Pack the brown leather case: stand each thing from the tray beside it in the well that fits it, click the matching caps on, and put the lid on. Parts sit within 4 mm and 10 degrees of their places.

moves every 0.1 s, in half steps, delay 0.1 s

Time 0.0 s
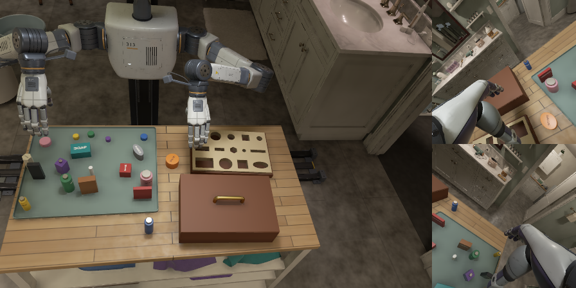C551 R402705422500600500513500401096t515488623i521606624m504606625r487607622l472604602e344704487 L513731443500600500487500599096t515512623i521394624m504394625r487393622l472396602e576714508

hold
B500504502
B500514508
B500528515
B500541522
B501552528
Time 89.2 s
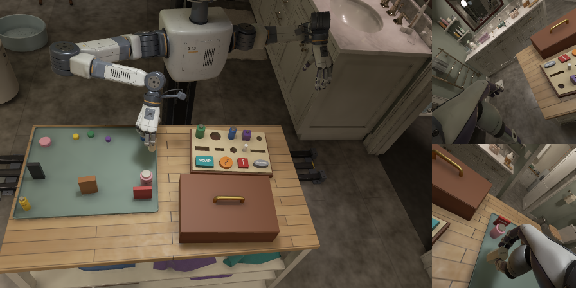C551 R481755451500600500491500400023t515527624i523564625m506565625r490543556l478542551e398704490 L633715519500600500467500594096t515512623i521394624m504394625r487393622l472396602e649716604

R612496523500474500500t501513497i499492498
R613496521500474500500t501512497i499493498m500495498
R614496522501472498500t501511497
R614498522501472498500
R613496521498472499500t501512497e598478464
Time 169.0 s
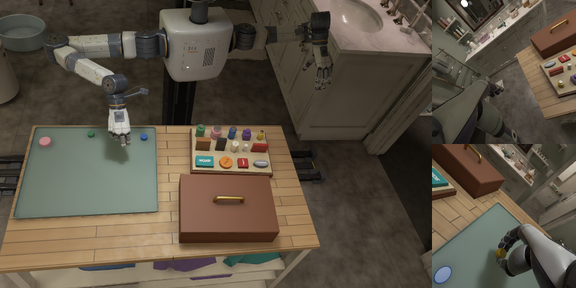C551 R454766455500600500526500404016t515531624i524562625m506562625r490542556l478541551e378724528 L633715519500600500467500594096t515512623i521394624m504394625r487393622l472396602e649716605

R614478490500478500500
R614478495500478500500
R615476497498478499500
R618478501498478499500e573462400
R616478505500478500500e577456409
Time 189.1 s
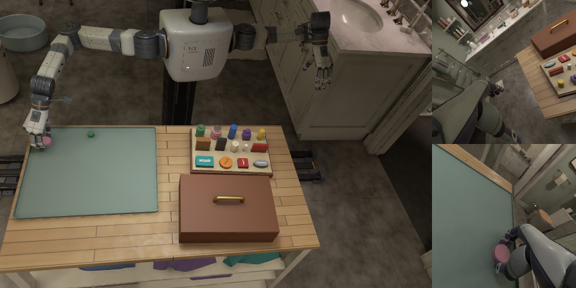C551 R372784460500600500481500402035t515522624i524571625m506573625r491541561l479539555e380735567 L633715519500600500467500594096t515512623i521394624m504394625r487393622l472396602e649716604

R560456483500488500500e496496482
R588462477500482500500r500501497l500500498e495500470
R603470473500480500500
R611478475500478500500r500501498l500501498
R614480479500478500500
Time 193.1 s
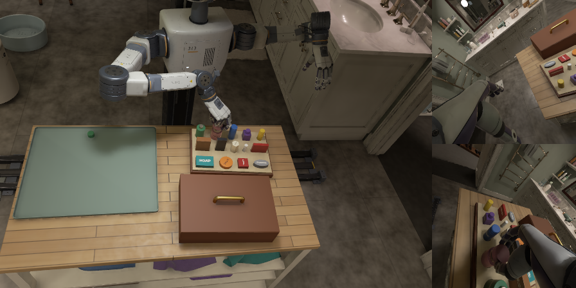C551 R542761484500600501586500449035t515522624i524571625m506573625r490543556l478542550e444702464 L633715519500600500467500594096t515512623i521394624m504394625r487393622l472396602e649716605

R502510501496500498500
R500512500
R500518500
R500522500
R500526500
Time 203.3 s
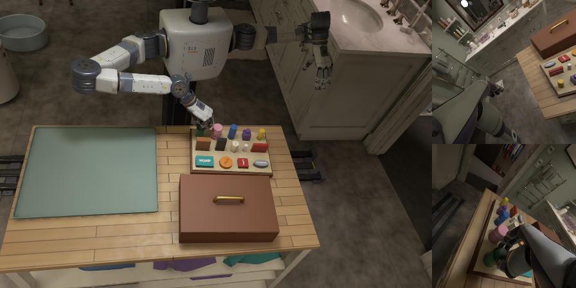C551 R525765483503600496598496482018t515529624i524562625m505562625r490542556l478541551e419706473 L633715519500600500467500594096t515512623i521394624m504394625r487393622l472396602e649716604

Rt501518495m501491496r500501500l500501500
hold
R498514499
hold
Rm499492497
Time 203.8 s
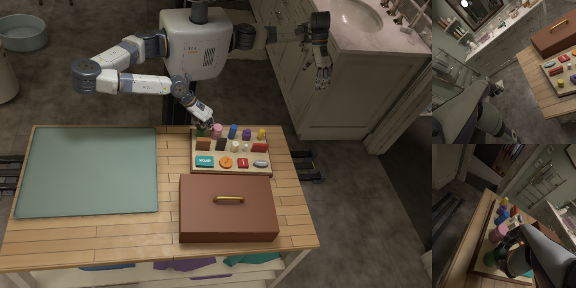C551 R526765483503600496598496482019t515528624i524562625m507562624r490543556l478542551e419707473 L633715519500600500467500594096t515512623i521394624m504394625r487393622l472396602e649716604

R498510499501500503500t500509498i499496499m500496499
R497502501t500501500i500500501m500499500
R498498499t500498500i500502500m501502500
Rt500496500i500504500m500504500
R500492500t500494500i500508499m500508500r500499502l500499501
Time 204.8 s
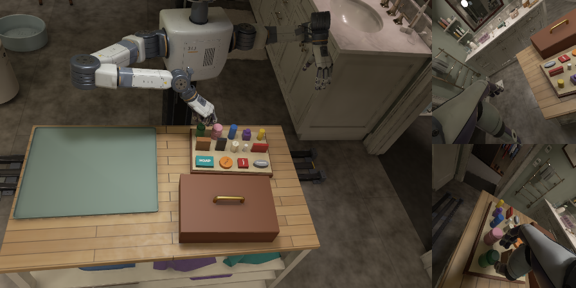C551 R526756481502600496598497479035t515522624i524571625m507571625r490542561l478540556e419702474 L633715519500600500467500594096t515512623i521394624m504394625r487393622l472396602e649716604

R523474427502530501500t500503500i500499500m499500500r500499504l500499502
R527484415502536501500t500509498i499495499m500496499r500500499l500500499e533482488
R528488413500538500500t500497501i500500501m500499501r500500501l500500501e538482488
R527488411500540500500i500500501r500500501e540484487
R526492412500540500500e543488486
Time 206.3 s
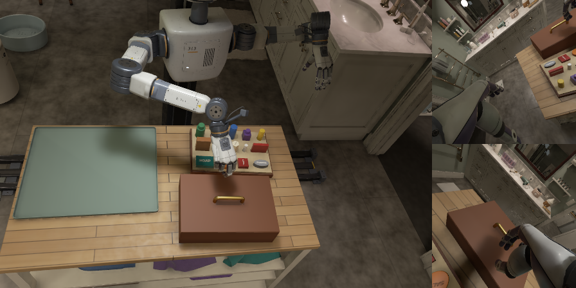C551 R545746417500600500538500407028t515525625i523569626m506568626r490540566l478539560e454694465 L633715519500600500467500594096t515512623i521394624m504394625r487393622l472396602e649716604

R524516420498536499500
R523522431500530500500
R518522442500526500500
R513518457498518499500
R509512473498512499500
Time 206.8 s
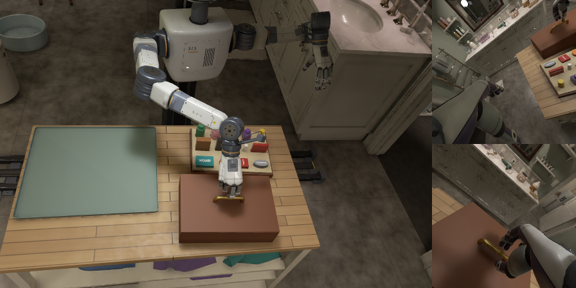C551 R551750399500600501511501401028t515525625i523569626m506568626r490540566l478539560e474699465 L634715519500600500467500594096t515512623i521394624m504394625r487393622l472396602e649716604

R505506485498506499500
hold
hold
hold
R500510500500502500500
R500520500
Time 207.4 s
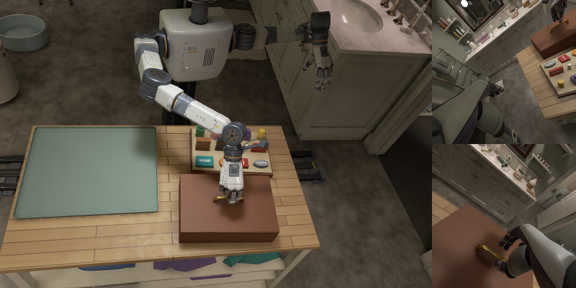C551 R552751396500600500507500400028t515525625i523569626m506568626r490540566l478539560e478701465 L633715519500600500467500594096t515512623i521394624m504394625r487393622l472396602e649716604

R500532500
R501534498499500502500
R500530500
R502518501
hold
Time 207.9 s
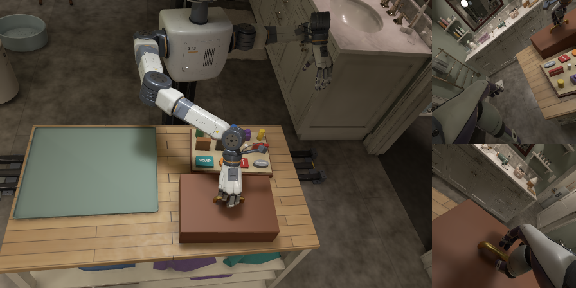C551 R552758396500600500506500400028t515525625i523569626m506568626r490540566l478539560e479704464 L633715519500600500467500594096t515512623i521394624m504394625r487393622l472396602e649716604

hold
hold
Rt500506500i500493500m500494500
hold
Rt500506500i500493500m500494500
Rt500505500i500493500m500494500
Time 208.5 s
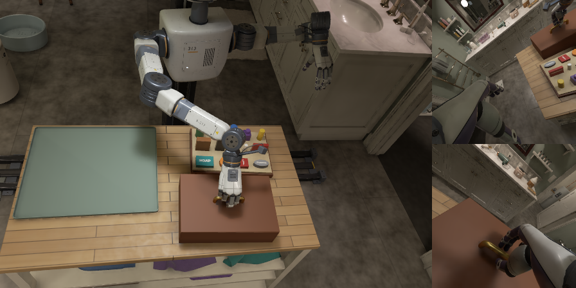C551 R552758396500600500506500400020t515529625i524564626m506564626r490540566l478539560e479704464 L633715519500600500467500594096t515512623i521394624m504394625r487393622l472396602e649716604

Rt500505500i500493500m500494500
Rt500505500i500492500m500494500
R500502500t500502499i500496498m500498499
R499502502t501510496i499493497m500495497r500500499l501500499
Rt502519493i498490495m500492495r500500497l501500497
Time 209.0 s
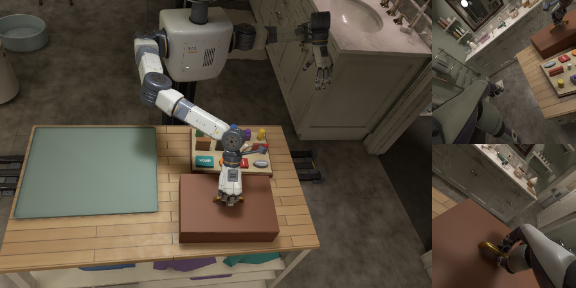C551 R552758396500600500506500400010t515533625i524558627m506558626r490540566l478539560e479704464 L633715519500600500467500594096t515512623i521394624m504394625r487393622l472396602e649716604

Rt502524491i497487495m499490495
R500496500m499490495r500500497
R500492500r500500497l501500497
R500482500e501488503
R500470500r500500497e500482504
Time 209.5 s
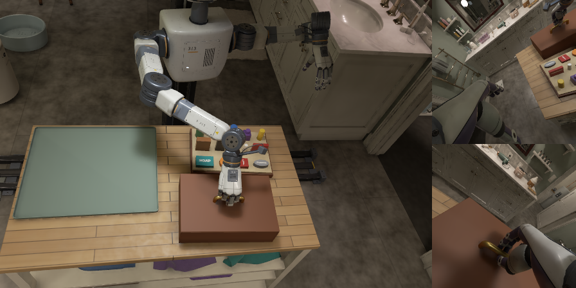C551 R552759396499600500506500400008t515534624i524557626m506558625r490540562l479539556e479705464 L633715519500600500467500594096t515512623i521394624m504394625r487393622l472396602e649716604

R500464500r500501497l500500498e499480506
R499464502
R499472502
R500480500t503523491r500501498l500501498
R500488500
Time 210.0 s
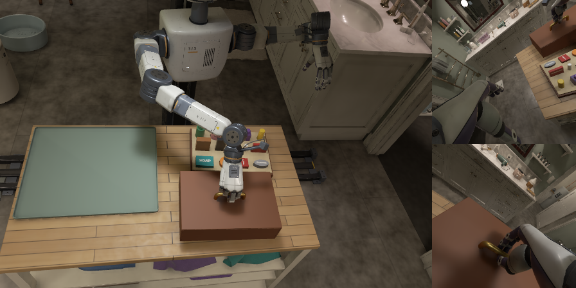C551 R552752396500600500506500400008t515534624i524557626m506558625r490541558l479539553e479701465 L633715519500600500467500594096t515512623i521394624m504394625r487393622l472396602e649716604

hold
Ri497487495r499501499l500501499
hold
hold
R499492506
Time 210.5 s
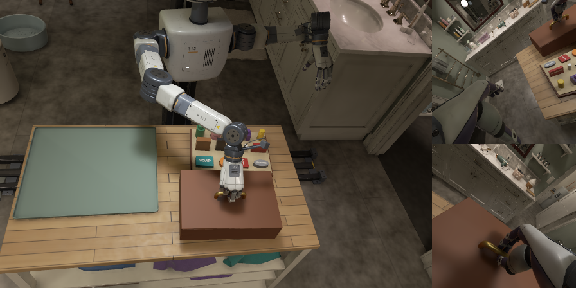C551 R552751396500600500506500400008t515535624i524557626m506558625r490542557l478541551e479700465 L633715519500600500467500594096t515512623i521394624m504394625r487393622l472396602e649716604

R500484513
R502468523
R504456536
R504442549
R505434561
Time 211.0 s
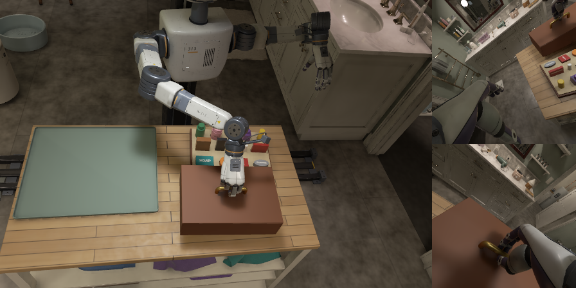C551 R552746400500600500506500400008t515535624i523557626m506558625r490542556l478541551e477697466 L633715519500600500467500594096t515512623i521394624m504394625r487393622l472396602e649716604

R506430568e484450514
R506432572e487446518
R508434578502502501500
R507438580
R508444582
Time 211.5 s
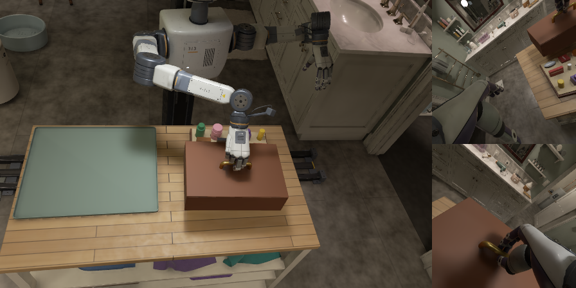C551 R554730417500600499506500400008t515535624i523557626m506558625r490542556l478541551e473685469 L633715519500600500467500594096t515512623i521394624m504394625r487393622l472396602e649716604

R508452582
R510468588e496466518
R510482592e498470517
R510496597e502476514
R510508597500502500500e505482512
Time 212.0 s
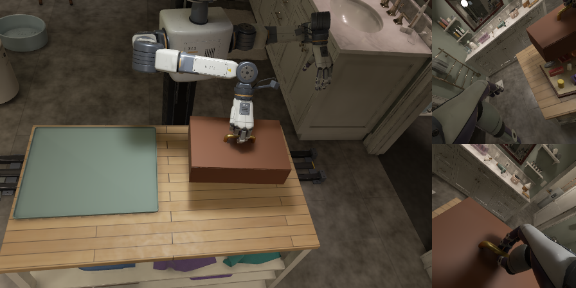C551 R556721438500600500505500400008t515535624i523557626m506558625r490542556l478541551e471677473 L633715519500600500467500594096t515512623i521394624m504394625r487393622l472396602e649716604

R510520592e511486510
R508534587e514494507
R508544573e516502504
R506554559e519508498
R504560538e517514493
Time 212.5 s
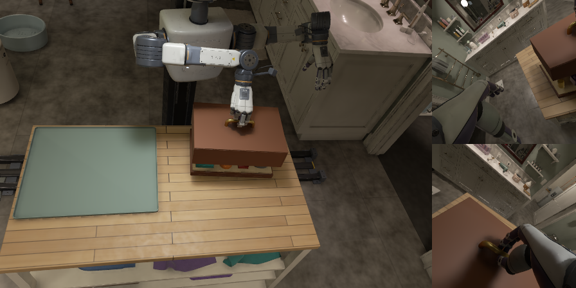C551 R558728461500600499504499400008t515535624i523557626m506558625r490542556l478541551e474674475 L633715519500600500467500594096t515512623i521394624m504394625r487393622l472396602e649716604

R502560523e513520491
R501556512e512522490
R500548504e509520491
R499538502e506516492
R499528502e504512496
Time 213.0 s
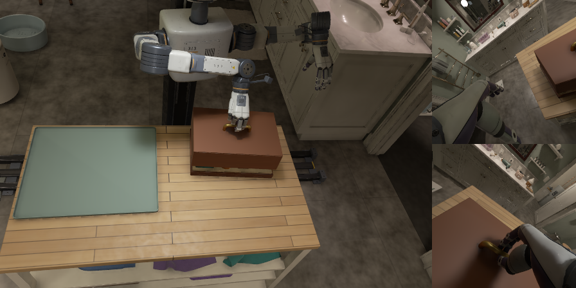C551 R559743466500600500504500400008t515535624i523557626m506558625r490542556l478541551e478679473 L633715519500600500467500594096t515512623i521394624m504394625r487393622l472396602e649716604

R500518500e504508497
R500510500e501504498
Re501502498
hold
hold
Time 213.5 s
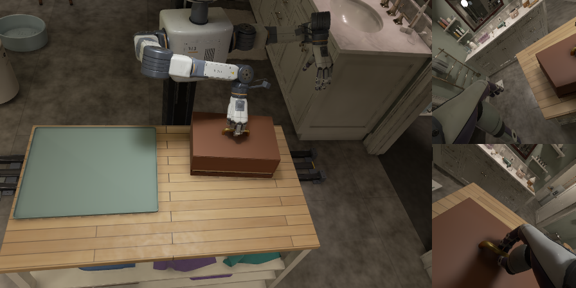C551 R559748466500600500505500400008t515535624i523557626m506558625r490542556l478541551e479681472 L633715519500600500467500594096t515512623i521394624m504394625r487393622l472396602e649716604

hold
hold
R500498500
hold
R502500501
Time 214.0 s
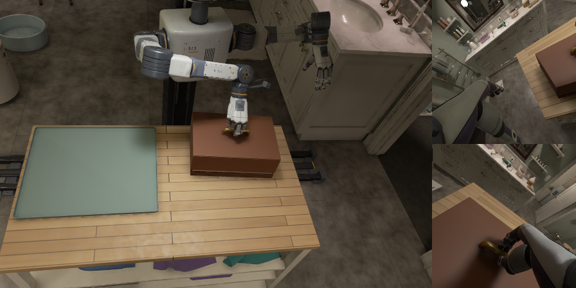C551 R559748466500600500504500400008t515535624i523557626m506558625r490542556l478541551e479681472 L633715519500600500467500594096t515512623i521394624m504394625r487393622l472396602e649716604

R502502501
R502504501
R499506502
R499510502
R499514502m500491496r500501499l500501500
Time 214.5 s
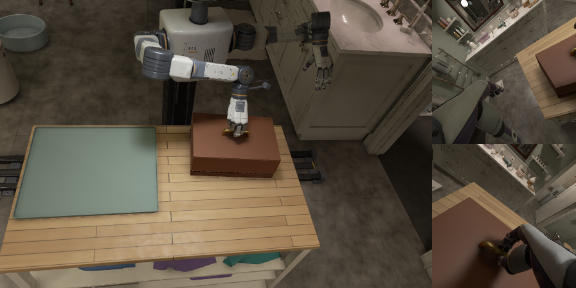C551 R559750466500600500504500400008t515535624i523557626m506558625r490542556l478541551e479682472 L633715519500600500467500594096t515512623i521394624m504394625r487393622l472396602e649716605

R500512500
R500506500
hold
R499500502
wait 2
Rt502512496i499493498m499495498
R500498500t500499500i500499500m500499500
R500496500t500498500i500502500m500502500
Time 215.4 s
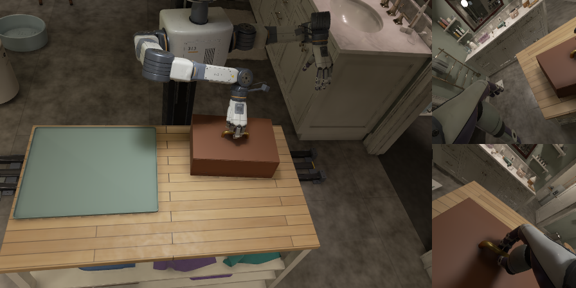C551 R559752467500600500504500400009t515535624i524558626m506558625r490543556l478542551e480684471 L633715519500600500467500594096t515512623i521394624m504394625r487393622l472396602e649716605

R500496500t500496500i499504500m500504500
R499486502t500493500i500510499m500508499r500499502l500499501
R499470502t500493500r501497503l501498505
R498442499t500497500i500505499m500504500r500499505l500499503e487470513
R499418497r500499503l501498505e484460519
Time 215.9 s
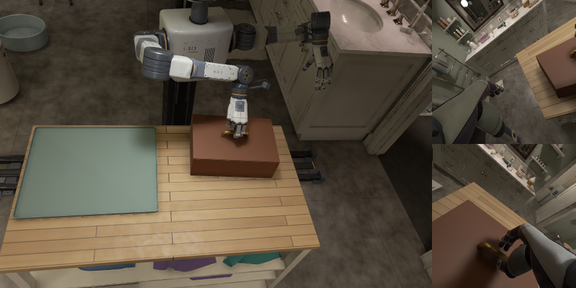C551 R559748467500600500505500400025t515526624i524567626m506566625r490541558l478540554e479682472 L633715519500600500467500594096t515512623i521394624m504394625r487393622l472396602e649716605

R501406498i500499500r500501505l501499504e484460519
R502408501r500499505e488464519
R499424502r500499505e491470518
R500438500i500499500l500500502e493476514
R500458500e496484509
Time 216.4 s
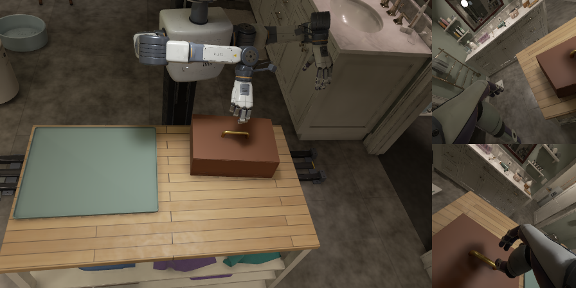C551 R559727467500600500504500400025t515527624i524567625m506567625r490540565l479539558e476673476 L633715519500600500467500594096t515512623i521394624m504394625r487393622l472396602e649716604

R501474498e497490505
Re498496504
R500496500
hold
hold
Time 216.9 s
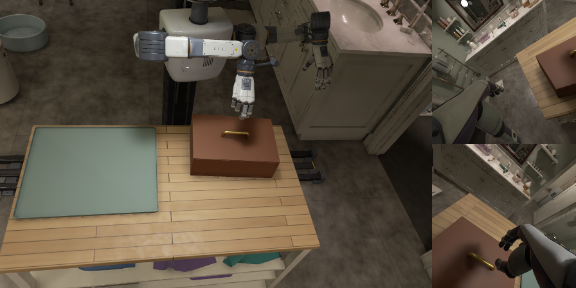C551 R559722466500600500504500400024t515527624i524566625m506567625r490540566l478539560e476671478 L633715519500600500467500594096t515512623i521394624m504394625r487393622l472396602e649716604

hold
hold
hold
hold
hold
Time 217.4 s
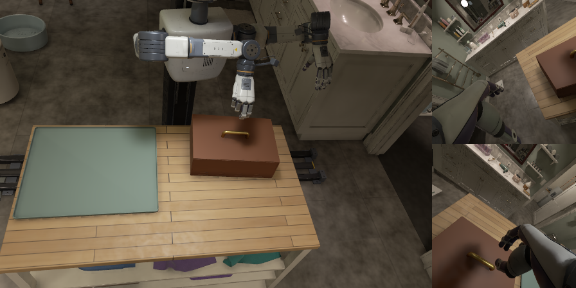C551 R559722466500600500504500400024t515527624i524566625m506567625r490540566l478539560e475671478 L633715519500600500467500594096t515512623i521394624m504394625r487393622l472396602e649716604

hold
hold
hold
hold
hold
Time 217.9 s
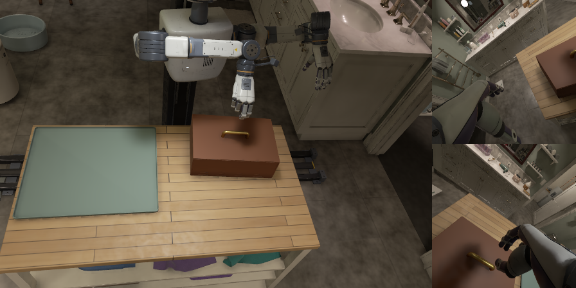C551 R559722466500600500504500400024t515527624i524566625m506567625r490540566l478539560e475671478 L633715519500600500467500594096t515512623i521394624m504394625r487393622l472396602e649716604

done
